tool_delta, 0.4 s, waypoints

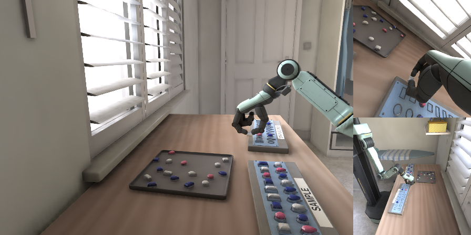R 255 281 917, -1 100 0, -95 -1 32, 4, tips 22 38 129, 25 68 131, 8 53 80, -14 50 71. Base. Camera 333, -1 22 97, 100 3 0

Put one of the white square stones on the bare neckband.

R463466510501500502496t501505498i500497498m500500500r500500500 B500500500
